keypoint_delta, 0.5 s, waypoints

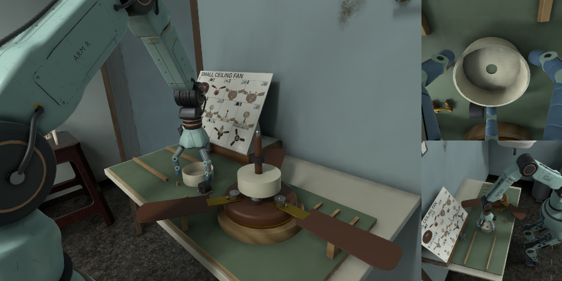R -76 389 779, -1 100 0, 100 1 6, 111, tips 0 -64 147, 55 32 146, -55 32 147. Base. Camera 1198, -3 35 94, 100 8 0

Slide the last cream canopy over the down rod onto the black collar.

R500500501527500501473500496t500502500i495497500m504497500 B500500500
